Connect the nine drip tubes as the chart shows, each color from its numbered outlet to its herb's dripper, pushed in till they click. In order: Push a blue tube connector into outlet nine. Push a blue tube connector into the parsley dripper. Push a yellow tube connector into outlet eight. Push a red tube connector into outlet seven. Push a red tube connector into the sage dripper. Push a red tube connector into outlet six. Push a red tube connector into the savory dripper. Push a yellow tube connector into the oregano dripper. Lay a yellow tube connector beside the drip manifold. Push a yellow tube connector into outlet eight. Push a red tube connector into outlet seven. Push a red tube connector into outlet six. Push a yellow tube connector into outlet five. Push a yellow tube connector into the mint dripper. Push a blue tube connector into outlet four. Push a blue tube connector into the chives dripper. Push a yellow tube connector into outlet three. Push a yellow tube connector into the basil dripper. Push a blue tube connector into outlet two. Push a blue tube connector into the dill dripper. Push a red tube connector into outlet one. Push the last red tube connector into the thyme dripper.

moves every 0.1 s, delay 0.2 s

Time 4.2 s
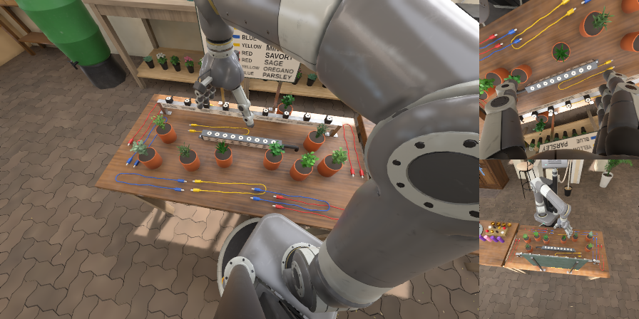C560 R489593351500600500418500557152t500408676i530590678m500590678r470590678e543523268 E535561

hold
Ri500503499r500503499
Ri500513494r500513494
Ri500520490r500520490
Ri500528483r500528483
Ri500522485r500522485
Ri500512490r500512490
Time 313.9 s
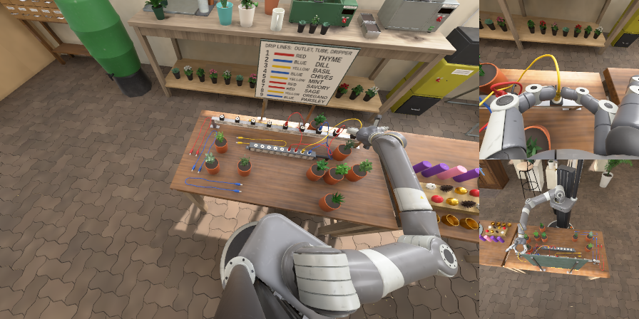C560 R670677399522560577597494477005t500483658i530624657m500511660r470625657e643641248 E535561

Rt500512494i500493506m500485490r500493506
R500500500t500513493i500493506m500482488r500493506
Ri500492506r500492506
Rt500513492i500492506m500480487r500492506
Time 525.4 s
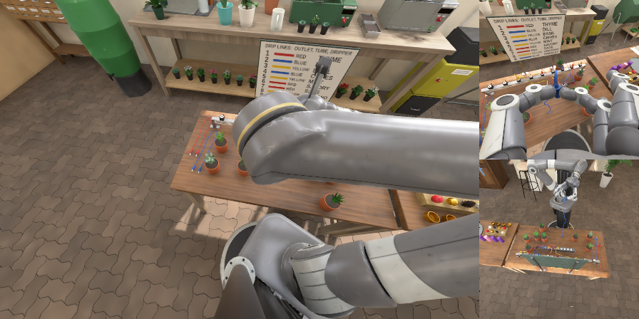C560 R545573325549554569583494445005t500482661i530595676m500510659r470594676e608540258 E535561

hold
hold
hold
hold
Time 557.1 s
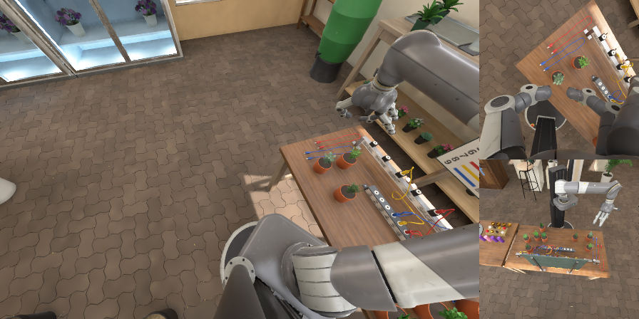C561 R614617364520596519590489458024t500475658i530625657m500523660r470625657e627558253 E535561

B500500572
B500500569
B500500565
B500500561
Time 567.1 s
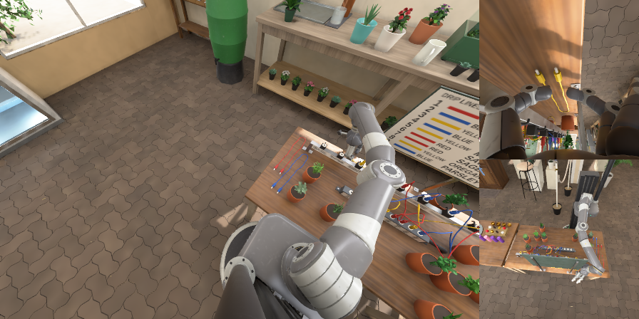C561 R669703371529588463578500563024t500475658i530625657m500523660r470625657e619627304 E535561

hold
hold
R500503499500498503500
R501508498501497506500
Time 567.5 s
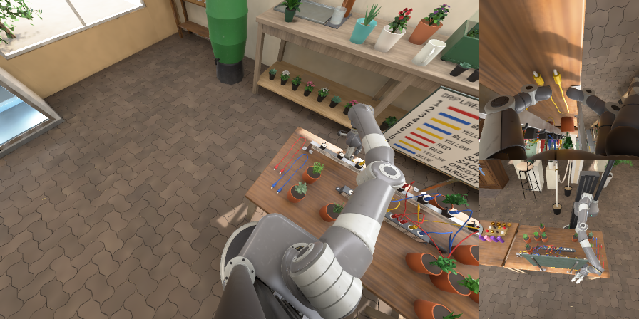C560 R670704371530588463578500563024t500475658i530625657m500523660r470625657e620627303 E535561

R502513498501497507500
R501515498500498506500
R500513500500499503500
R500508500
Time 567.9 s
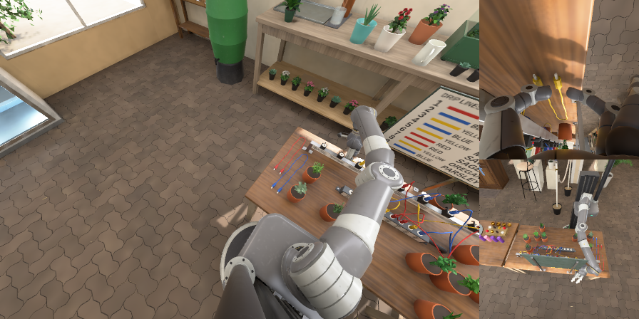C560 R670708371523591465575506566024t500475658i530625657m500523660r470625657e620629303 E535561

R500503500
hold
hold
hold
hold
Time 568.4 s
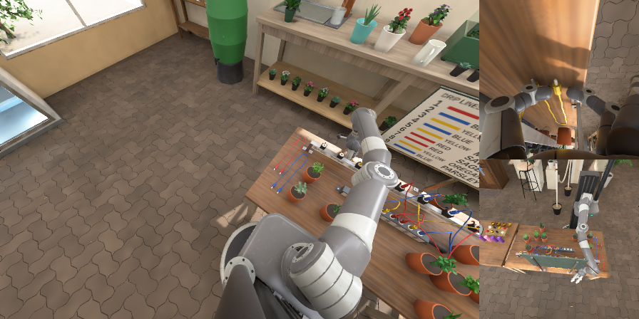C560 R670710370522591465574508566024t500476658i530625657m500523660r470625657e618630305 E535561

Rt500499500
hold
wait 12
R500501500t500505501m500495500
Rt500505500
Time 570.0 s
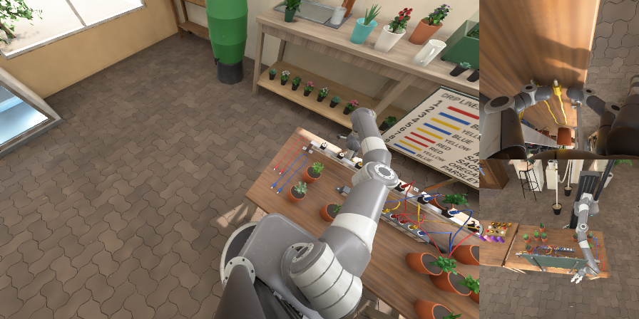C560 R670711370522591465574507566024t500475658i530625657m500523660r470625657e618630304 E535561

Rm500495500
Rt500504500m500495500
Rm500495500
Rt500503500m500495500
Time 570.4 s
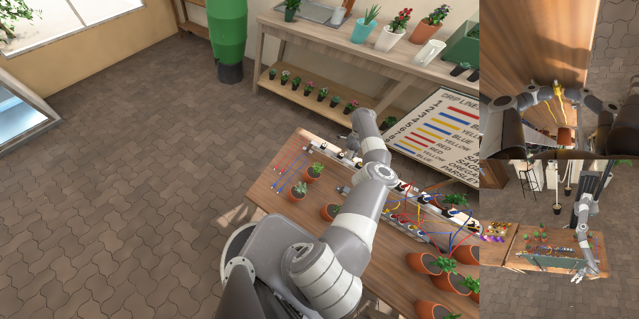C560 R670711370522591465574507566014t500480658i530625657m500517660r470625657e618630305 E535561

Rt500504500m500495500
Rt500504500m500495500
Rt500501500m500498500
Rt500503498i500498502m500493496r500498502
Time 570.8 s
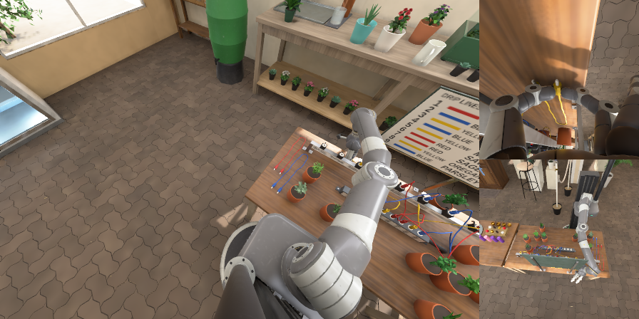C560 R670711370522591465574508566008t500482658i530625657m500513660r470625657e618630305 E535561

Rt500509494i500494505m500485490r500493506
Rt500514491i500493506m500477484
R500501500i500492506r500492506
R500498500t500516490i500492506m500476484r500492506
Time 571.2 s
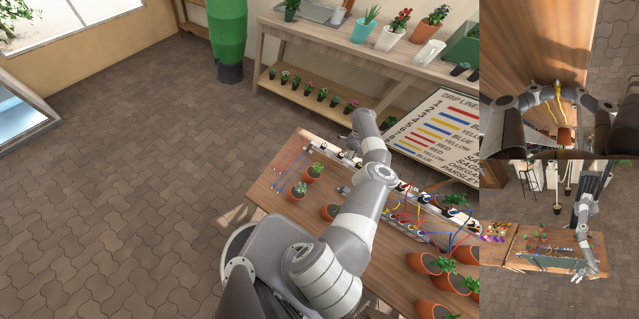C560 R670711370522591465574507566006t500482658i530620661m500512660r470620661e618630304 E535561

R499494501i500492506r500492506
R497486503500500499500t500514492i500492505m500479487r500492505
R493478506500500498500t500511494i500492505m500484491r500492505
R489470509500501496500t500508496i500492505m500488494r500492505
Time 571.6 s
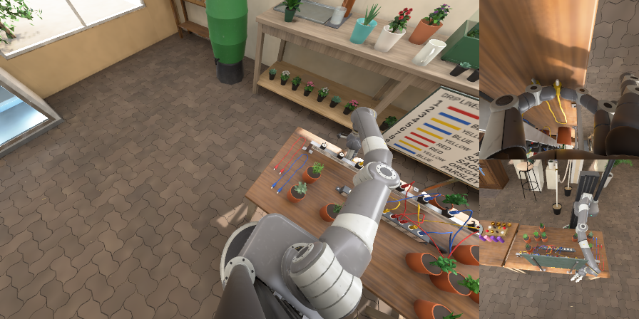C560 R669709371522591465574507566006t500482658i530612667m500512660r470612667e619630304 E535561

R486464512500502494500t500508495i500492505r500492505
R483459513502502494500i500492505m500486492r500492505
R480455514504502495500t500510493i500492504m500484490r500493503e504475498
R479454513506503497500t500512493i500495502m500482489r500496502
